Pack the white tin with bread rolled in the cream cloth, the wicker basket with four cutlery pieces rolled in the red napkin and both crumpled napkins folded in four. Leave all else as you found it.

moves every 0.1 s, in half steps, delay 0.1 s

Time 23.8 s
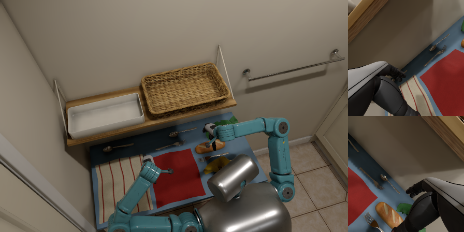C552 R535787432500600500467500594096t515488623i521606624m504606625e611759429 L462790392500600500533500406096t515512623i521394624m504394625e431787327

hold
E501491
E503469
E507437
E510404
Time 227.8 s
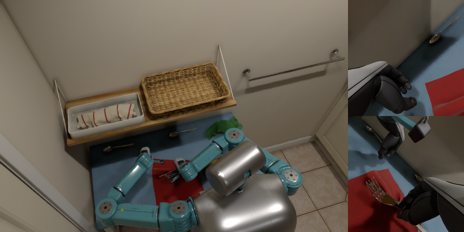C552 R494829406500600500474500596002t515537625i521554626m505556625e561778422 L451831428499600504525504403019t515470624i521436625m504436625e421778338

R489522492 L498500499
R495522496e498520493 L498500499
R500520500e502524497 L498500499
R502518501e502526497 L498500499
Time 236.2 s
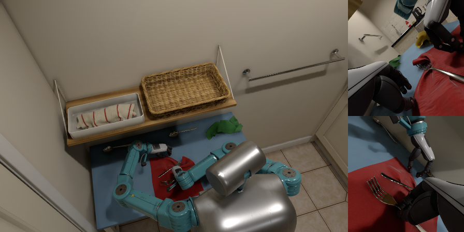C552 R491845405500600500473500596002t516537624i521554626m504555625e562795417 L475844443529595510410531468020t515471625i521436625m504436625e433794364

L486504512
Rt501514495m500497499 Lt499504500
hold
hold
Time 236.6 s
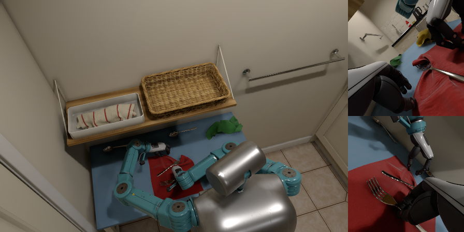C552 R491845405500600500473500596002t515537624i521554626m504556625e562795417 L474844444529595510410531468020t515471624i521436625m504436625e434794366

hold
Rt501513496i499490497 L499498502
Rt500506498i500496498m500499499 L499494502
Rt500499500i500500499m500501500 L498492499t499502501
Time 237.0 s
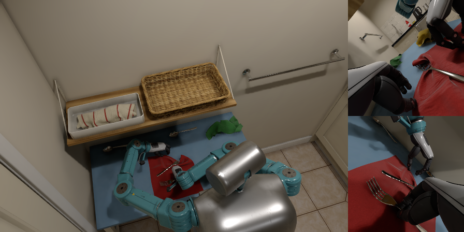C552 R491845405500600500473500596003t515537625i521554627m504556625e562795417 L474843444529595510410531468023t515474624i521436625m504436625e434794366

Rt500501500m500499500 L498490499t500499500
Rt501500500i500501500m500501500 L498488499t501497500
L500488497
Rt500498499i500502500m500503499 L500488497t501498500
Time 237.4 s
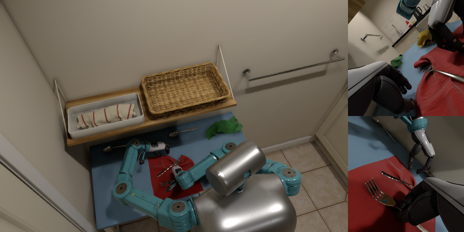C552 R491845405500600500473500596006t515535625i522556626m504558625e562795417 L473841444529595510410531468021t515472625i521436625m504436625e433793365

Ri499503500m500502500 L500488497
Rt500493499i499509499m500506500 L498488496500496500500
Rt500496500i500507499m500504500 L498486496499490502500
R500498500m500503500 L496486492498484503500
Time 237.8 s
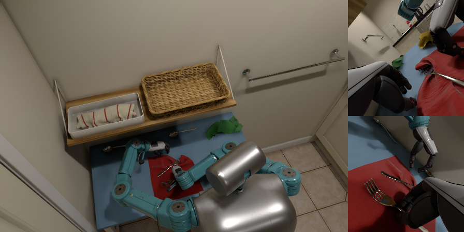C552 R491845405500600500473500596017t515530624i521562625m504563625e562795417 L473838443528595511411530465020t515471625i521436625m504436625e431792363

L497484490496480505500
R500496500 L497484488495474506500
R499494502 L497484488494470508500
R500482503i500499500 L496484485495466506500
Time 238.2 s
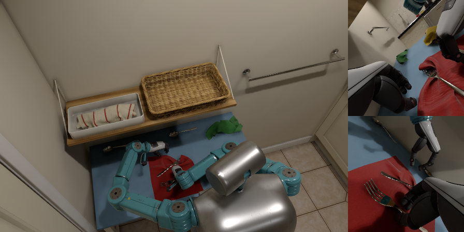C552 R491844405500600500473500596018t515530624i521564625m504563625e562795417 L472835441521597512418524449020t515471625i521436625m504436625e427788356

R503470502 L496484485495464506500
R503464502 L499484484494462508500e482464467
R504464505 L501486486494462508500
R506470509 L501490486494464505500
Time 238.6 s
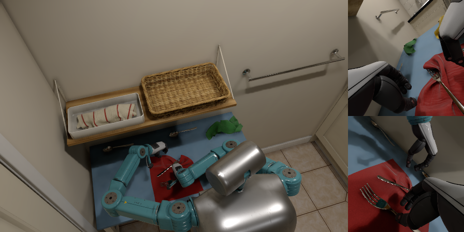C552 R492837406500600500473500596018t515530624i521563625m504563625e562792418 L471832438512598513433518428020t515471625i521436625m504436625e424782349

R509480512 L500494487495464504500
R517486518500498500500 L501496488495468504500
R523486522500496500500i500501500 L504496491496470502500
R530486527500494500500e534478535 L504500491496472502500
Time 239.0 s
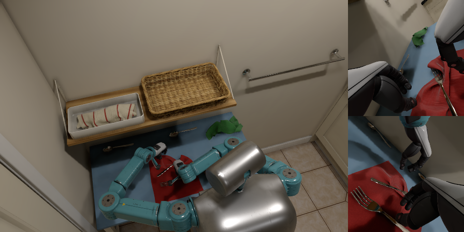C552 R495833409500600500472500596018t515530624i521563625m504563625e566791422 L472831435507599512452514413020t515471625i521436625m504436625e422779346

R536488532500492500500e540464540 L504500491496472502500
R541488538500492500500e549470542 L504500491496474502500
R544490541500492500500 L506500492497474500500
R545490544500490500500 L505502494497474500500
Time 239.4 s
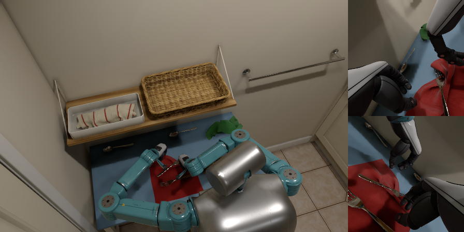C552 R504831417499600500467500594018t515530624i521564625m504563625e575785430 L472831433503599510469511405020t515471625i521436625m504436625e422780345

R546490545500490500500t500499500m500501500 L505500494496474502500
R548492546500488500500 L506500492496474502500
R548494549500488497500 L506500492497474500500
R544494548500490497500 L506500492497474500500
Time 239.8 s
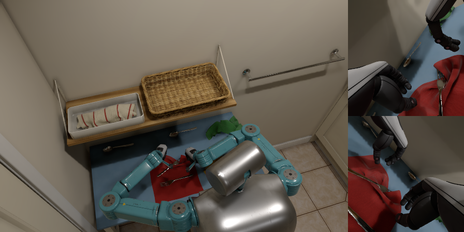C552 R514829427500600500459500591020t515529624i521564625m504564625e590784437 L473831432501600509488509401020t515471625i521436625m504436625e423781347

R540494547500490500500e566486519 L506500495496474499500
R536498545500488500500e564486515 L508502493496476499500
R534500545500488500500e562490511 L509502494494476501500
R528500543500490500500 L509502494496476502500
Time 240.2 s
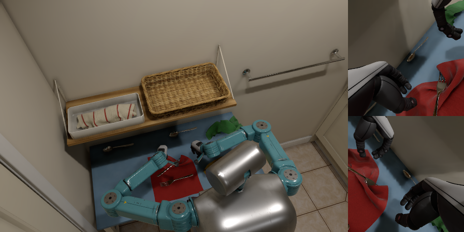C552 R521828436500600500451500587020t515529624i521564625m504564625e603782440 L475831430500600505506505400020t515471625i521436625m504436625e424783351

R523500542500490500500 L508500496497476500500e508502526
R520500543500490500500 L508502493496476499500e508500523
R519500542500488500500 L509502494496476499500
R518502543500488500500 L511502496496476499500
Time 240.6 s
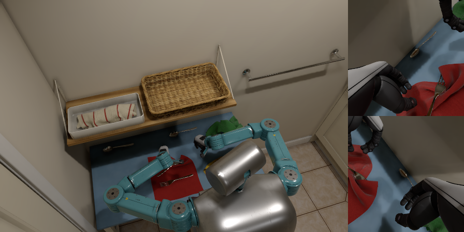C552 R526828445500600500445500583020t515529624i521564625m504564625e612781440 L476831429499600503524503403020t515471625i521436625m504436625e426784356

R515504546500488500500 L512504497497478498500
R512506547500488500500 L512504497497478498500
R510504543500488500500 L511502496497478500500
R507502528 L508500496497486500500
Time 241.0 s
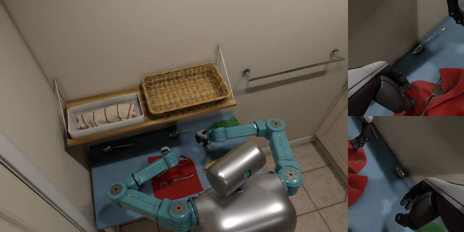C552 R529829455500600500437500578020t515529624i521564625m504564625e618780440 L479832428500600500540500408020t515471625i521436625m504436625e429786362

hold
hold
hold
hold
R492502491505508504500 L496500499
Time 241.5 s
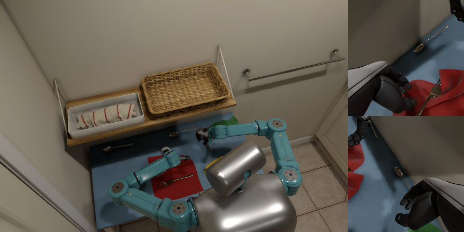C552 R529829456500600500437500577020t515529624i521564625m504564625e618780440 L479832428500600500542500409020t515471625i521436625m504436625e429786363

R483502480511516506500 L492500494
R478502476512520507500 L489500492
R478502476512522507500 L489500492
R476504475514524505500e453508500 L489498492
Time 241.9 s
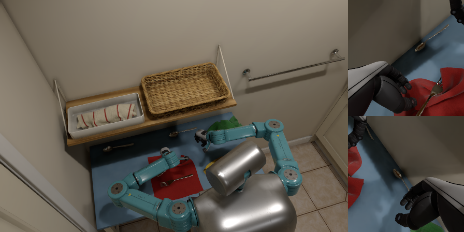C552 R526829453496600507446492584020t515529624i521564625m504564625e613783440 L478832427500600500542500409020t515471625i521436625m504436625e428786360

R475504474515524506500 L487498490
R472504474515526506500 L487498490
R473506472515526506500 L486500489
R475506474515526506500 L484498488
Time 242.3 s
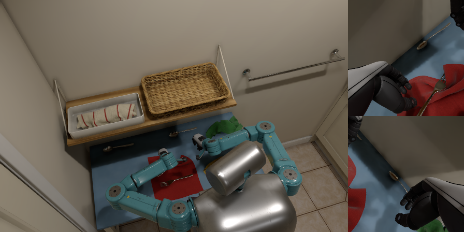C552 R520830447494598518463481591020t515529624i521564625m504564625e601786439 L475832425500600500541500409020t515471625i521436625m504436625e427785357

R475508476514526505500 L484498488
R477508480511524506500 L484498488
R479510482511522506500 L484500488
R482510484510520503500 L484498488
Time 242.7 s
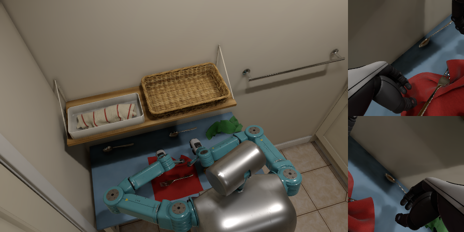C552 R515832443494596528481471594020t515529624i521564625m504564625e589791435 L472831422500600500542500409020t515471625i521436625m504436625e425784352

R484512488509518502500 L484498488
R486514492506516502500 L486498489
R489516492506514502500 L487500490
R490516493506512499500e477522480 L489498492
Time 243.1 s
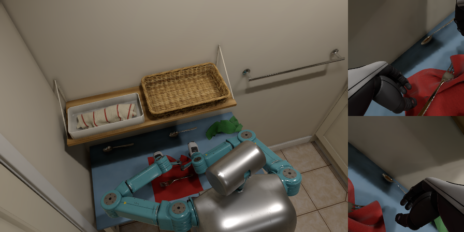C552 R512834441497594534494465594020t515529624i521564625m504564625e581794430 L468831420500600500542500409020t515471625i521436625m504436625e423782348

R492514494504510498500e482524481 L489498492
R494514495503508500500e485520484 L490498493
R494512498503506500500 L492500494
L494500495
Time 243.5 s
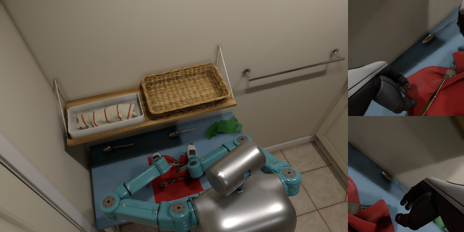C552 R510837440500593537500463593020t515529624i521564625m504564625e577798427 L466831418500600500541500409020t515471625i521436625m504436625e423781345

R500502500
hold
hold
hold
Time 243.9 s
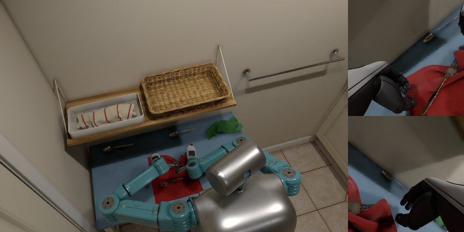C552 R510838440500593538500462593020t515529624i521564625m504564625e577798427 L466831418500600500541500409020t515471625i521436625m504436625e422781344

R498502499
R500506500e501510496
R500508500e503518492
R500508500e503518492
R500510500e502514494
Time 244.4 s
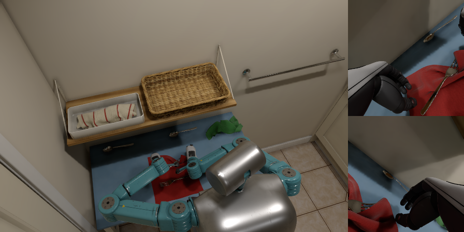C552 R510839440500593538500462593020t515529624i521564625m504564625e578801426 L466831418500600500541500409020t515471625i521436625m504436625e422781344

R499510502
R500508500
R500508500
R500508500
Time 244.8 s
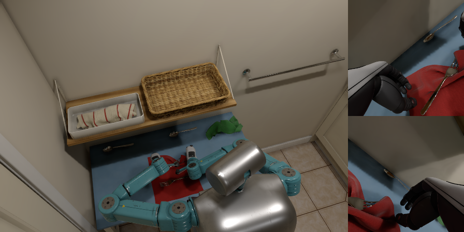C552 R510841440500593538500462593020t515529624i521564625m504564625e578802425 L466831418500600500541500409020t515471625i521436625m504436625e422781344

R500508500e502512494
R500508500e502516491
R500508500e502518491
R499508502e500514493
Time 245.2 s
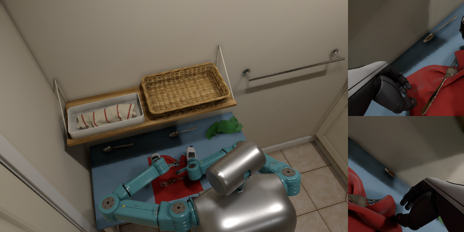C552 R510843440500593538501462593020t515529624i521564625m504564625e579805424 L466831418500600500541500409020t515471625i521436625m504436625e422781344

R500510500
R500508500
R500500500
hold
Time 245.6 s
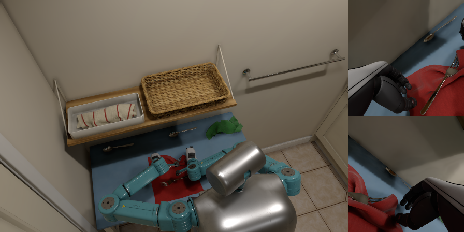C552 R510844440500593538500462593018t515531624i521564625m504564625e579806423 L466831418500600500541500409020t515471625i521436625m504436625e422781344

Rt500498501
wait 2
R500500500
hold
R500502500500502500500
hold
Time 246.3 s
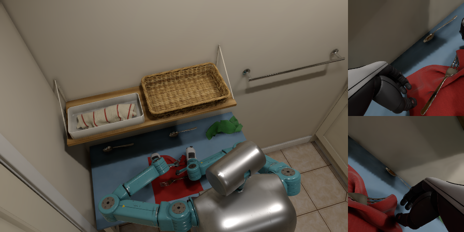C552 R510843440500593538501462593019t515530624i521564625m504564625e579806423 L466831418500600500542500409020t515471625i521436625m504436625e422781344

hold
hold
R500504507t500498500
R500504513
R501502518
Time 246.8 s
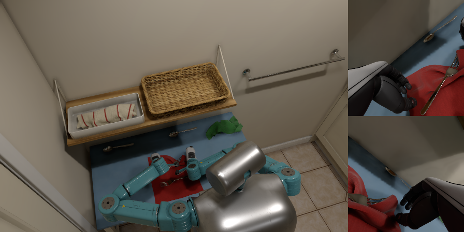C552 R510843441500593538501462593019t515530624i521564625m504564625e579806423 L466831418500600500542500409020t515471625i521436625m504436625e422781344

R503502520
R503502520t500498501
R501504518t500498501
R501504518
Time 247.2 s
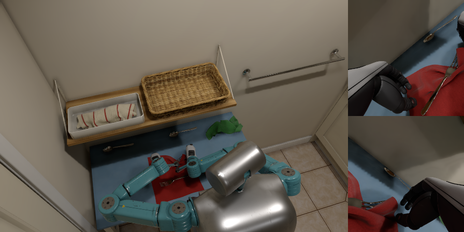C552 R510843445500593538501462593019t515530624i521564625m504564625e580806424 L466831418500600500541500409020t515471625i521436625m504436625e422781344

R504504518
R503504520500500500500
R503504520
R501504518
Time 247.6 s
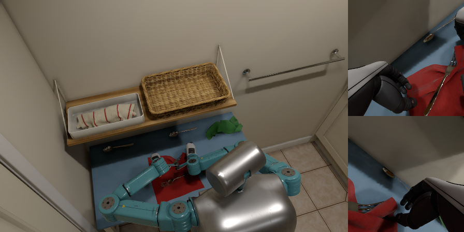C552 R510843448500593537501463593019t515530625i521564625m504564625e581805425 L466831418500600500541500409020t515471625i521436625m504436625e422781344

R501504518
R501504518
R504502518
R503502512
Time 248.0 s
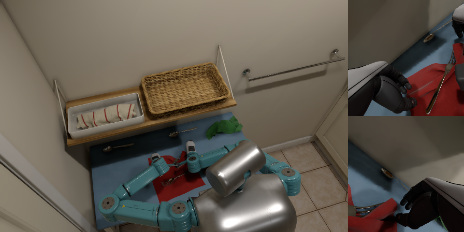C552 R510843451500593537501463593020t515529625i521564625m504564625e582805426 L466831418500600500541500409020t515471625i521436625m504436625e422781344

hold
Rt499498500
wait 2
R500500503
R503496502
R503492502 L500500500500498500500
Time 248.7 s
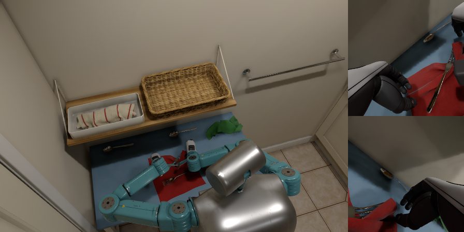C552 R511843452500593537501463593021t515528625i521564625m504564625e582804426 L466831418500600500542500409020t515471625i521436625m504436625e422781344

R503490502t500500499
R502490501t500501499 L502500501500498500500
R502490501t500502500 L502500501500498500500
R502492501 L500500500500498500500
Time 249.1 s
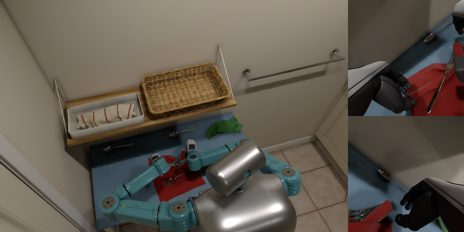C552 R511841452500593538501462593020t515529624i521564625m504564625e582804427 L466831418500600500543500410020t515471625i521436625m504436625e423782345

R502492501 L500500500500498500500
R502494501 L500502500500498500500
R502496501498498499500 L502502501500498500500
R501496498498494499500 L502500501500496500500
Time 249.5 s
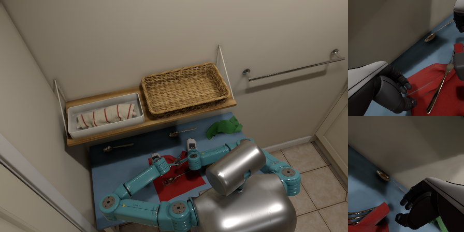C552 R512840452500593537501463593019t515530624i521564625m504564625e583803427 L466831418500600500544500410020t515471625i521436625m504436625e423782345

R501494498498492499500
R503494500496490499500 L502500501500498500500
R502494501496486499500 L503500502500498500500
R500494500496482499500 L503500502500496500500
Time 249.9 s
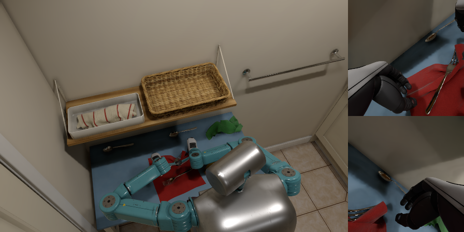C552 R512838452498594535493465593019t515530624i521564625m504564625e586802429 L467831418500600500546500411020t515471625i521436625m504436625e423782347

R503496500495480496500 L503500502500496500500
R503496500492476497500e530484517 L503500502500496500500
R503496500492472497500 L503500502
R503496500491470496500 L503500502500496500500
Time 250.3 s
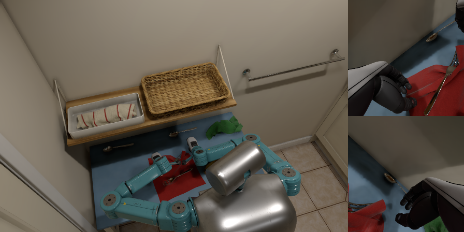C552 R512837452495595530476469592019t515530624i521564625m504564625e592800432 L467831419500600500548500412020t515471625i521436625m504436625e424783348

R501496498491468496500 L503500502500496500500
R501496498491466496500 L505500504500496500500
R502496497489464494500 L505500504500496500500
R503496500489464494500 L505500504500496500500
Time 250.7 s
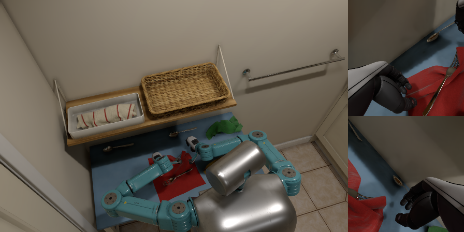C552 R512837451492597522453477585019t515530624i521564625m504564625e600797435 L468831419500600500551500414020t515471625i521436625m504436625e424783350

R503496500489462494500e538476513 L506500502500494500500
R503498500489462494500 L506500502
R501498498489464494500 L505500504500496500500
R501500498489466494500 L505500504500494500500
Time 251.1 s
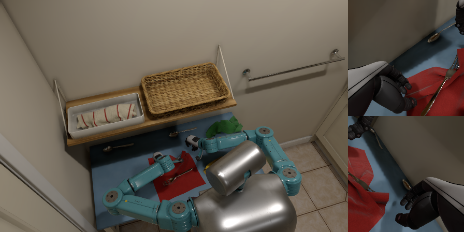C552 R513836450492599512431486571019t515530624i521564625m504564625e607793437 L469831420500600500554500416020t515471625i521436625m504436625e425784352

R501498498489468494500 L505500504500494500500
R501498498491470496500 L506500505500496500500
R501498498491472496500 L506500505500496500500
R500500497494474495500 L508500503500494500500
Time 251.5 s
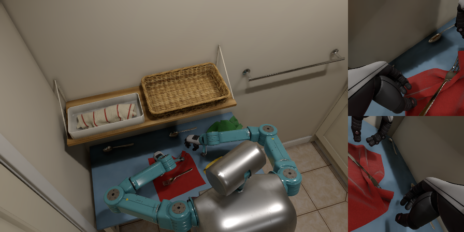C552 R513836450494600504416493554019t515530624i521564625m504564625e610789438 L470831421500600500557500418020t515471625i521436625m504436625e426785355

R501500498495474494500 L508502503500494500500
R500502497496474492500 L506502505500494500500
R500502497496474492500e494480505 L508504506500496500500
R501504496496476492500 L509504504500496500500
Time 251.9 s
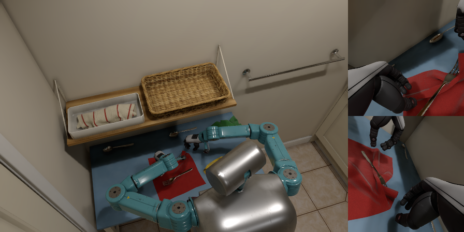C552 R513836449499600500407499538019t515530624i521564625m504564625e609786439 L472831422500600500560500420020t515471625i521436625m504436625e428786358

R501504496496476492500 L509504504500494500500t500499500
R500504497499476492500 L511502506500494500500
R498504496499478492500 L511502506500494500500
R499504494499478492500 L509504504500494500500
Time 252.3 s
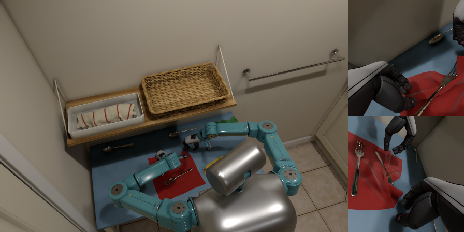C552 R513837448505600498402505521019t515530624i521564625m504564625e607784440 L474832423500600500564500423019t515470625i521436625m504436625e429788362

R501504496499478492500 L508504506
R500504497500480493500 L510504507500496500500
R500504497500482493500 L511504506500494500500
R500504497500482493500 L509504504
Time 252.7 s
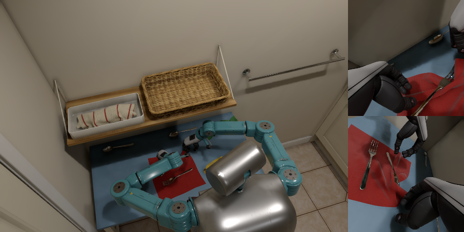C552 R514838447511599499401511506019t515530624i521564625m504564625e604784439 L476833424500600500566500425019t515470625i521436625m504436625e431789365

R498504496500482493500 L509504504500496500500m500501500
R499504494500482493500 L508504506500496500500
R501504496500484493500 L508504506500496500500
R500504497500484493500 L509504504500496500500
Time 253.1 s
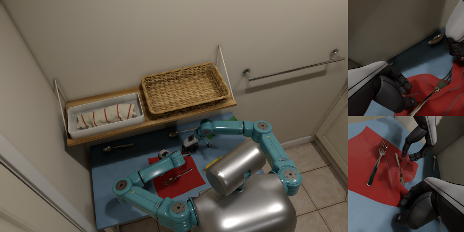C552 R514839446516599501401516494019t515530624i521564625m504564625e600783439 L478833425500600500569500427019t515470625i521436625m504437625e433790367

R498506496500484493500 L509504504500496500500
R500506497500484493500 L509502504500496500500
R501506496500486493500 L508502506500496500500
R501504496502486494500 L508504506500494500500
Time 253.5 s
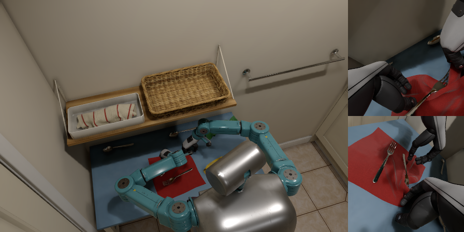C552 R514840446521598504404521483019t515530624i521564625m504564625e597783439 L480834426500600500571500429019t515470625i521436625m504437625e435791370

R499504494502486494500 L509504504
R500504497501490496500 L508502503500498500500
hold
hold
